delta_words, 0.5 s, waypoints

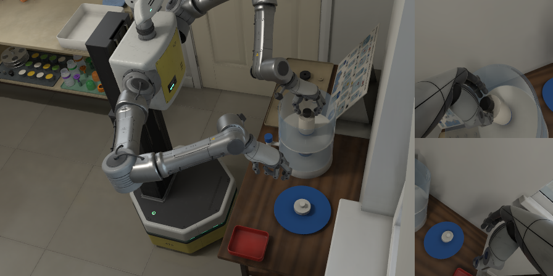R 33 1282 907, 0 100 0, 95 0 -31, 67, tips 12 9 134, 26 92 136, 7 93 136, -11 43 71. L 190 1343 1208, 1 100 1, -100 1 5, 44, tips 14 -20 134, 26 -81 135, 7 -81 135, -11 -43 71. Base. Camera 2382, -10 76 64, 99 13 0

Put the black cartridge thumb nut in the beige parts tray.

R right 0 tipaway 0 open 1t500500500i500500500m500500500r500500500 L left 2 down 1 away 2 cw 59 tipleft 1 close 1t500500500i500500500m500500500r500500500 B500500500
